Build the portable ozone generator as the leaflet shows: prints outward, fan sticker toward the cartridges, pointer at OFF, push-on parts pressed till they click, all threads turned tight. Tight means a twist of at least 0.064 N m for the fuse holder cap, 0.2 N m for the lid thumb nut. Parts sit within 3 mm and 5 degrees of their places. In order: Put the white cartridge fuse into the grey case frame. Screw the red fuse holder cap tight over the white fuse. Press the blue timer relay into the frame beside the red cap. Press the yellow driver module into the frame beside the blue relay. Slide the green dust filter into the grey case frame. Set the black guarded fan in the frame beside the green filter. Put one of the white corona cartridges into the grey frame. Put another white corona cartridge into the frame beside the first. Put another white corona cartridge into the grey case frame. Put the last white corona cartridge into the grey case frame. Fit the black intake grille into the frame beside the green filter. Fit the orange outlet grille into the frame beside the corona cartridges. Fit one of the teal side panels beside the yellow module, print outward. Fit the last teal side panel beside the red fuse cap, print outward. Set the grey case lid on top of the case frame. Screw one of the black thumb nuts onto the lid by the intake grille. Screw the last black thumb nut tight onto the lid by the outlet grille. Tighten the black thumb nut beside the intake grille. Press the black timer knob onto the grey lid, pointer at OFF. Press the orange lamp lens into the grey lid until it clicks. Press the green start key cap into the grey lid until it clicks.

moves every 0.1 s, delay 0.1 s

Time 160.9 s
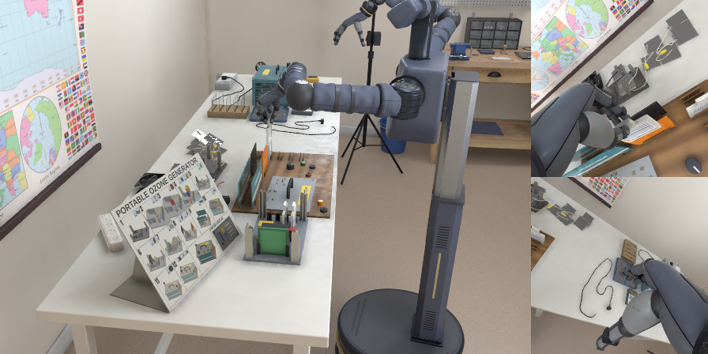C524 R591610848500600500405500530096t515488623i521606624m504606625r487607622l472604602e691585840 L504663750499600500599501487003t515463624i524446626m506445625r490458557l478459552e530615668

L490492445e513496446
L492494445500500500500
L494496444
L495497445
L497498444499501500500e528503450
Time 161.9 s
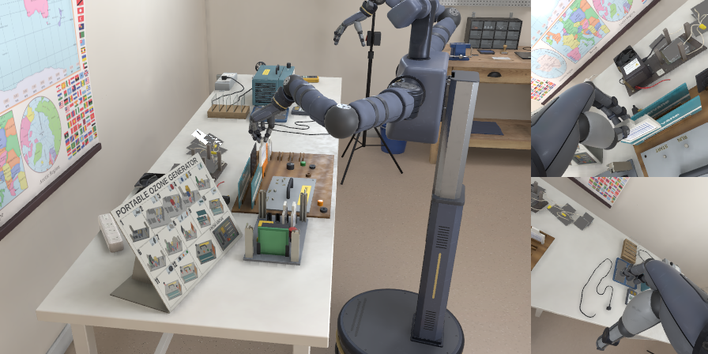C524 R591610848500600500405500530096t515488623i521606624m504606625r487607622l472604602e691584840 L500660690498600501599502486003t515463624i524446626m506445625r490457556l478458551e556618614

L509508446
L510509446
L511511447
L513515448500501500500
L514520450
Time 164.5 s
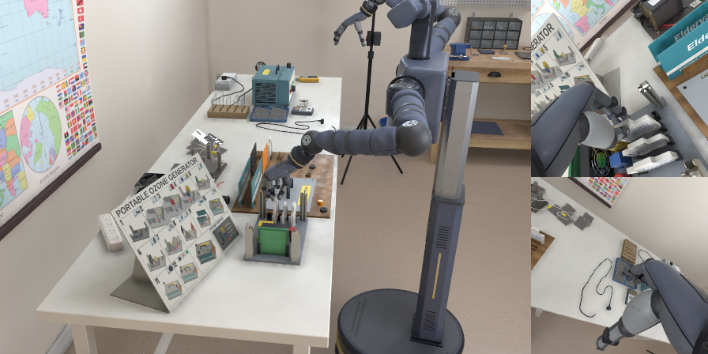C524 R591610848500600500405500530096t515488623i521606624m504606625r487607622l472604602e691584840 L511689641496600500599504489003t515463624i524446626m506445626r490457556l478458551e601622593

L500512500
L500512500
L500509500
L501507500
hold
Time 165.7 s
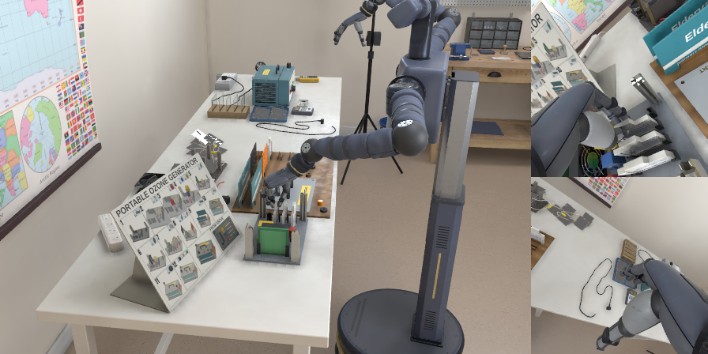C524 R591610848500600500405500530096t515488623i521606624m504606625r487607622l472604602e691584840 L511695642496600501599504489003t514464625i524446626m506445626r490457556l478458551e599622593

Lt500503500i500496500m500496500
Lt500504500i500496500m500496500
Lt500505499i500492499m500494499r500502503l500502504
Lt501503499i500494499r500501503l500501503
Lt501501500r500502507l501502506
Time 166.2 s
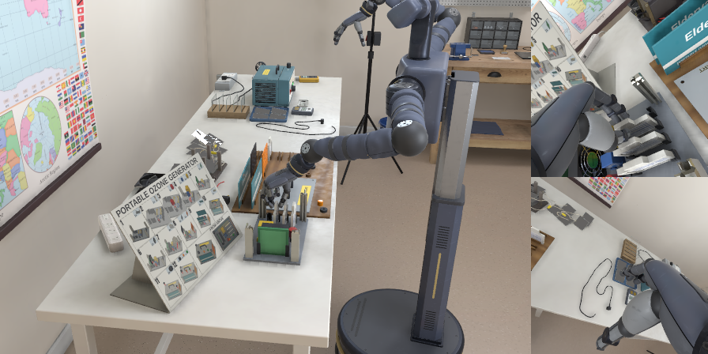C524 R591610848500600500405500530096t515488623i521606624m504606625r487607622l472604602e691584840 L511696641497600501599504489013t514468625i524441626m506440626r490457556l478458551e599622593

Li500499500r500501503l501500503
L500498500r500500502l500500503
L500491500r500500502l500500502
L500483503
L500478516
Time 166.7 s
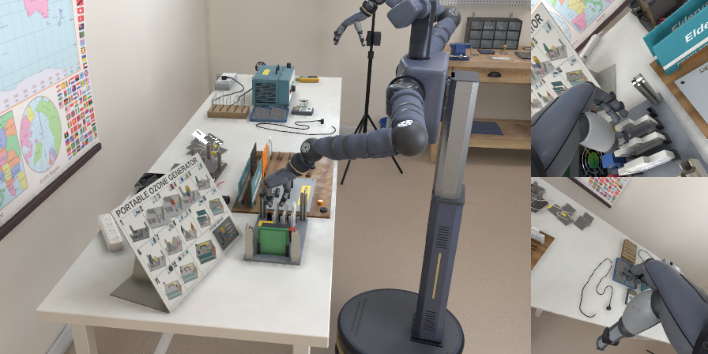C524 R591610848500600500405500530096t515488623i521606624m504606625r487607622l472604602e691584840 L511694641496600501599504489018t515469624i524437625m506437625r490459562l478460557e599622593

L499478531r500500502l501500501
L498483544
L498488550r500500502
L498491553500501499500r500501501l500501501
L498493553r500501501
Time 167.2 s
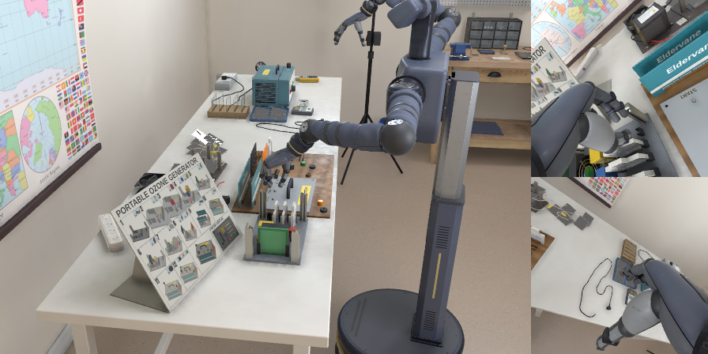C524 R591610848500600500405500530096t515488623i521606624m504606625r487607622l472604602e691584840 L510685659496600501599504489018t515469625i524437625m506437625r490459565l479460559e589622595

L499494553
L499495553e449497527
L499495554e449495532
L498495553e452496537
L498497553500500499500e455498541
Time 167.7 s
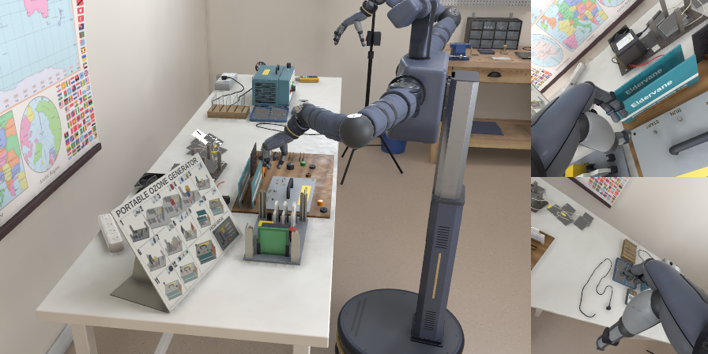C524 R591610848500600500405500530096t515488623i521606624m504606625r487607622l472604602e691584840 L509681687497600501599503489018t515469625i524437625m506437625r490460566l478461560e563622608

L498497553e458498546
L499497553e462499548
L499497553500501500500e467500550
L499498553e472499549
L498498553e475500552
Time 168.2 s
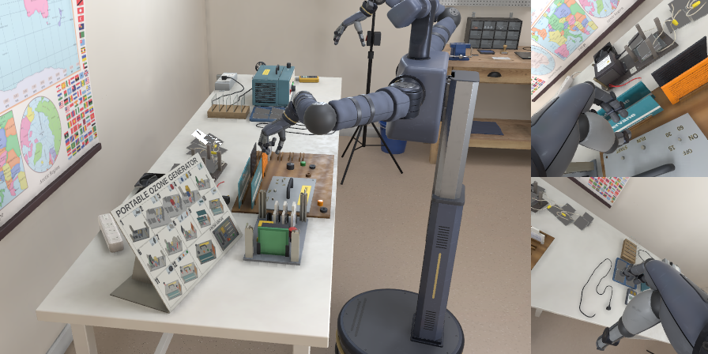C524 R591610848500600500405500530096t515488623i521606624m504606625r487607622l472604602e691584840 L508680716498600500599502488018t515469625i524437625m506437625r490460566l478461560e541621632

L498498553500500499500e480498554
L499498553
L499499553
L499499553
L499500553
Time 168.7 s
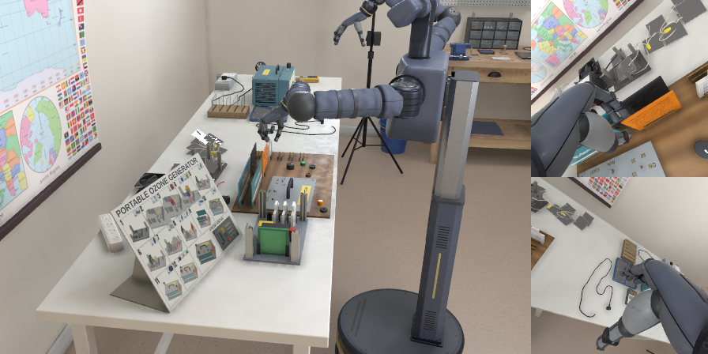C524 R591610848500600500405500530096t515488623i521606624m504606625r487607622l472604602e691584840 L507679745499600500599501488018t515469625i524437625m506437625r490460566l478461560e530621661

L498500553500501500500e499501553
L498500553e503499552
L498501552e506500551
L499502550
L499503544
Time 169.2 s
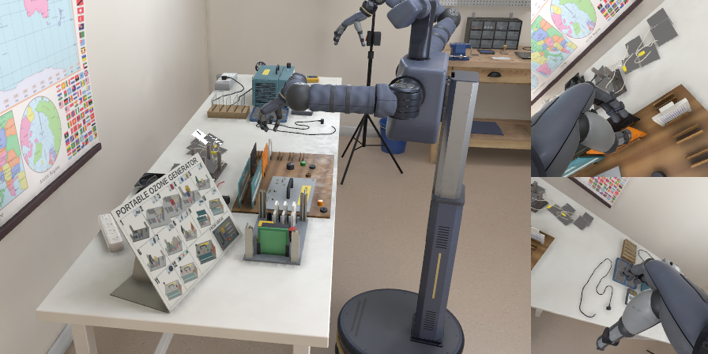C524 R591610848500600500405500530096t515488623i521606624m504606625r487607622l472604602e691585840 L506679774500600500599500487018t515469625i524437625m506437625r490460566l478461560e531622689

L499505532
L499507519
L499505507
hold
hold
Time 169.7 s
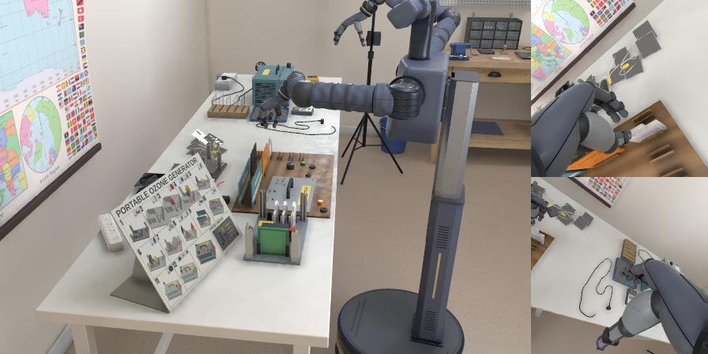C524 R591610848500600500405500530096t515488623i521606624m504606625r487607622l472604602e691585840 L506682789500600500599500487018t515469625i524437625m506437625r490460566l478461560e535625705

hold
L500510500
L500519500
L499525499
L499526499e502512503
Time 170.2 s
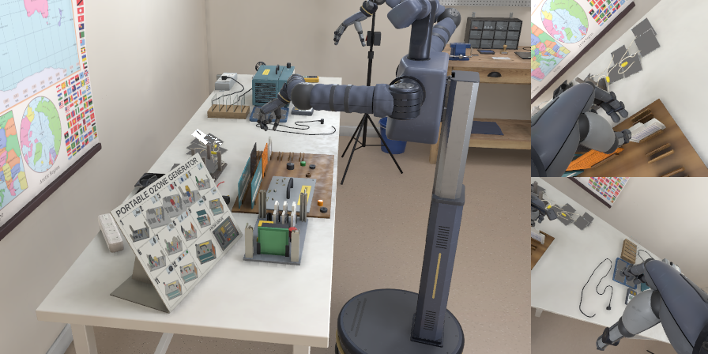C524 R591610848500600500405500530096t515488623i521606624m504606625r487607622l472604602e691585840 L506686789500600500599500487018t515469625i524437625m506437625r490460566l478461560e535627705

L500523499e502509502
L500516500
L500508500
hold
L500500499
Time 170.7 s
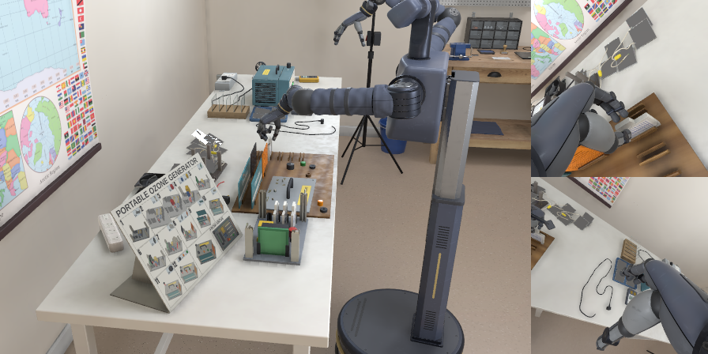C524 R591610848500600500405500530096t515488623i521606624m504606625r487607622l472604602e691584840 L505696789500600500599500487018t515469625i524437625m506437625r490460566l478461560e536632705

hold
hold
hold
Lt500494500i500505500m500504501
L500500500
Li500505500m500504500
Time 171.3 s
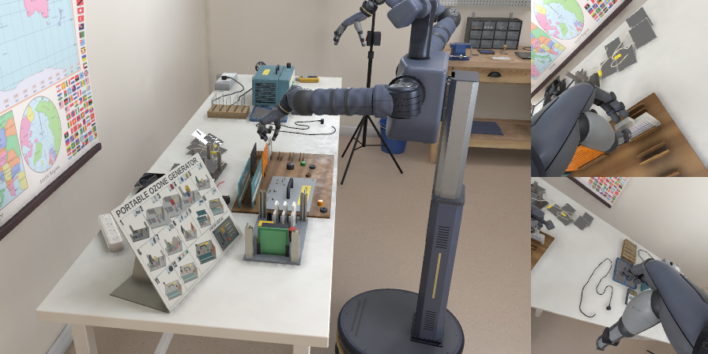C524 R591610848500600500405500530096t515488623i521606624m504606625r487607622l472604602e691584840 L505696788500600500599500487013t515467625i524439626m506438625r490460566l478461560e536632705

Lt500495500i500506500m500506500
Lt500495500i500505500m500506500
Lt500499500i500503500
Lt500495498i499503499m500502499
Lt501487495i498506498m500504497r500499498l500500498
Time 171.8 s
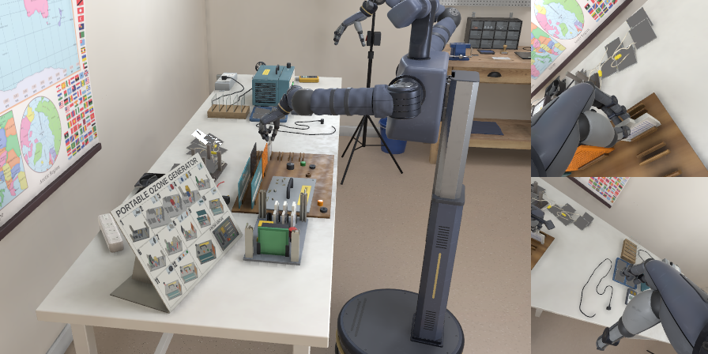C524 R591610848500600500405500530096t515488623i521606624m504606625r487607622l472604602e691584840 L505696788499600500599501487005t515464625i524444626m506444626r490460566l478461560e536632705

Lt502480492i498508496m500507495r500500497l501500497
Lt502479492i498509496m499508495
L500496500i498510496m499509496r500500497l501499497
L500488500t502481493r500500497
L500480500l501499498
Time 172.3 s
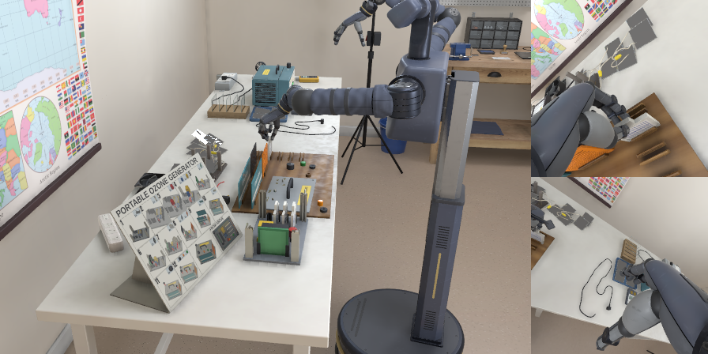C524 R591610848500600500405500530096t515488623i521606624m504606625r487607622l472604602e691584840 L505695789500600500599500487003t515462624i524444626m506444625r490460562l479461556e536632705

L500476499r500500497l500500498
L500468499
L500459500r500499497l500500498e498477499
Re500499499 L500452494e497472493
L500452483e494471482
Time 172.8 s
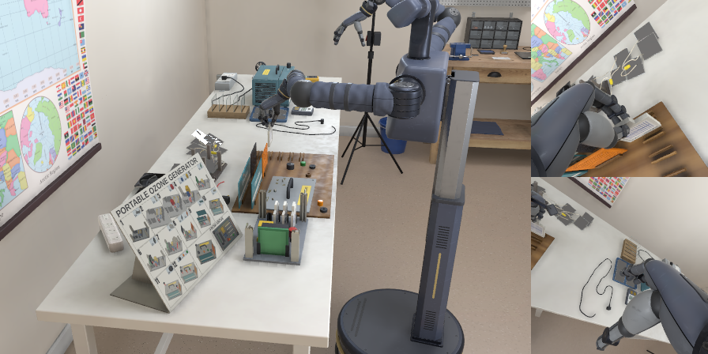C524 R591610848500600500405500530096t515488623i521606624m504606625r487607622l472604602e691584840 L505678788499600500599501487003t515462624i524444626m506444625r490459558l479460553e535624704

L500458469r499499498l500499499
L499466457
L499475449
L499481446r500499499l500499499
L499486445e497493446
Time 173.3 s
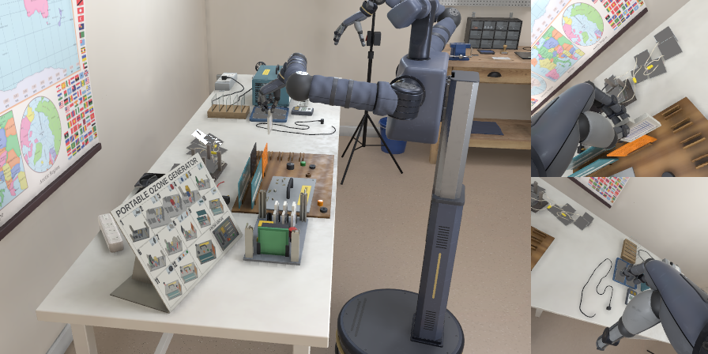C524 R591610848500600500405500530096t515488623i521606624m504606625r487607622l472604602e691584840 L505659768499600500599501487003t515462624i524444626m506444625r490458556l478459552e531613686

L499489444e501493445
L499491444e505496444
L499493444e509498443
L499494443500501500500
L499497443
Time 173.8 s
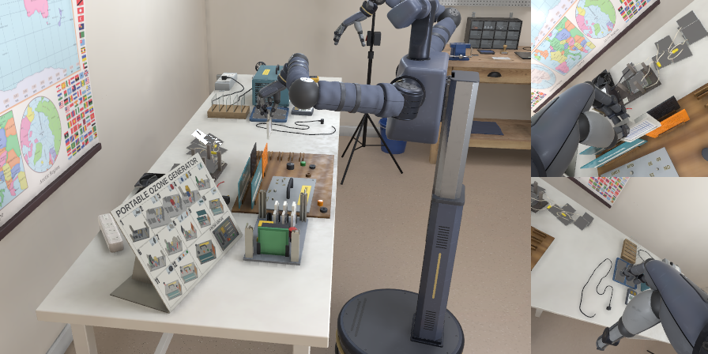C524 R591610848500600500405500530096t515488623i521606624m504606625r487607622l472604602e691584840 L505654738499600501599501487003t515462624i524444626m506444625r490458556l478458551e532610656

L500498443499500500500
L500499444
L499500444500500500500e530505449
L499501444e534506451
L500503444e538507453
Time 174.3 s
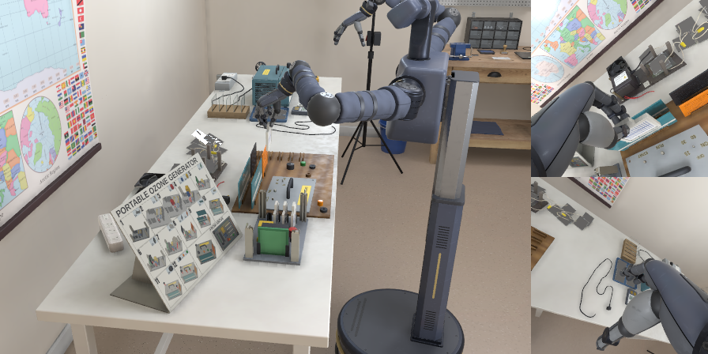C524 R591610848500600500405500530096t515488623i521606624m504606625r487607622l472604602e691584840 L505653708498600501599502487003t515462624i524444626m506444626r490458556l478458551e545613627

L500505444
L499506444499501500500
L499507445
L499509445500500501500
L499511445
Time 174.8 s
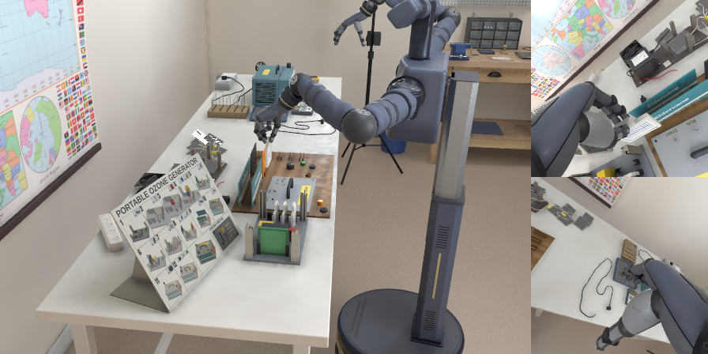C524 R591610848500600500405500530096t515488623i521606624m504606625r487607622l472604602e691584840 L505656678498600500599502485003t515462624i524444626m506444626r490458556l478458551e567618605

L500514446
L499518447
L499524450
L499531455
L500538467
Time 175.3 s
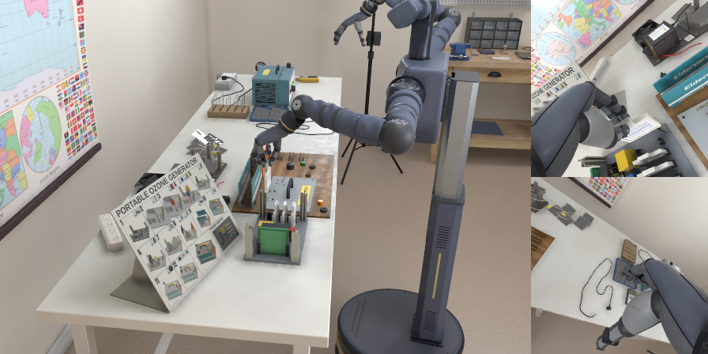C524 R591610848500600500405500530096t515488623i521606624m504606625r487607622l472604602e691584840 L504666649497600501599503486003t515462624i524444626m506444626r490458556l478458551e590622595

Re501500500 L500544482500501501500e510503498
L500541493
L499531498
L500519500
L501507501
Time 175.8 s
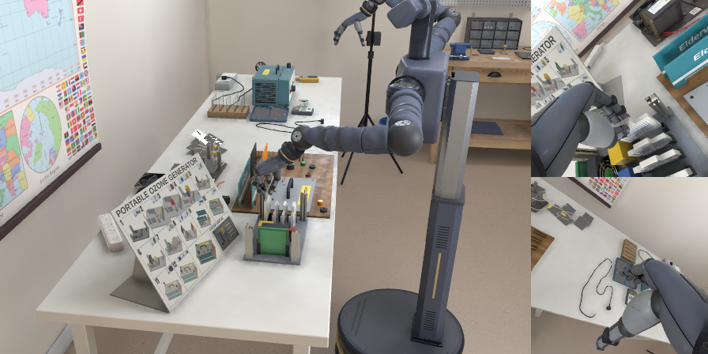C524 R591610848500600500405500530096t515488623i521606624m504606625r487607622l472604602e691584840 L504686642497600501599503485003t515462624i524444626m506444626r490458556l478458551e596622594

hold
hold
hold
L499500500500499500500
L500501500
L500502501500499500500
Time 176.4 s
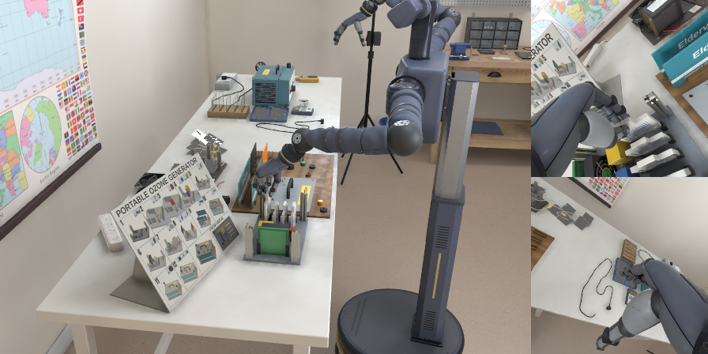C524 R591610848500600500405500530096t515488623i521606624m504606625r487607622l472604602e691584840 L504687642497600501599503486003t515462624i524444626m506444626r490458556l478458551e595622594

hold
L500500500500499501500t502482493m500510495r500499500
L501500500
hold
L500500500
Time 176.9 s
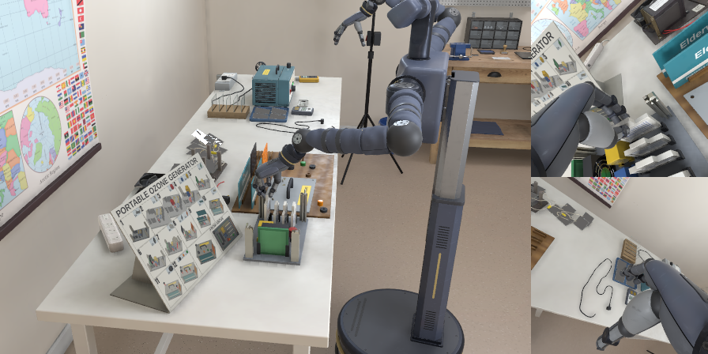C524 R591610848500600500405500530096t515488623i521606624m504606625r487607622l472604602e691584840 L504688642496600501599504487003t515462624i524444626m507444625r490457556l478458551e595622594

hold
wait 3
L500499500500500499500
hold
L500500500
hold
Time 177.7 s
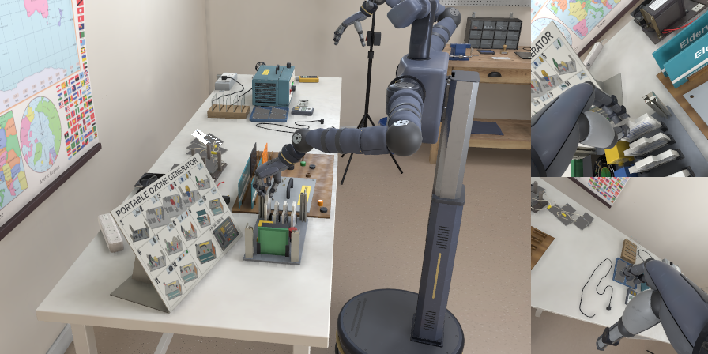C524 R591610848500600500405500530096t515488623i521606624m504606625r487607622l472604602e691584840 L504688642497600500599503487003t515462624i524444626m507444625r490457556l478458551e595622594

hold
L501502500499499501500
L501504500
L501507500
L500510500
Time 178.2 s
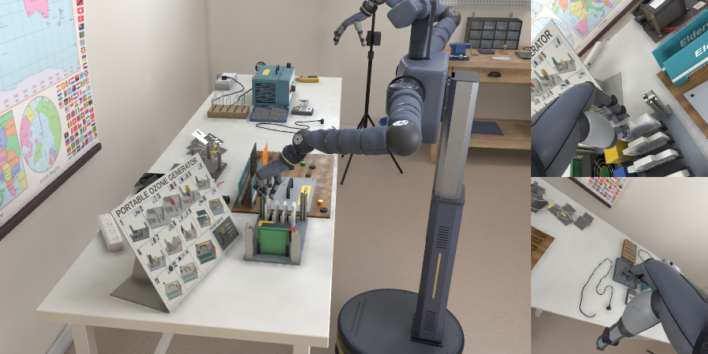C524 R591610848500600500405500530096t515488623i521606624m504606625r487607622l472604602e691584840 L505689642496600500599504488003t515462624i524444626m507444625r490457556l478458551e595622594

L500512500
L500513500
L500511500t503482493m498510494
L500507499
L500503500
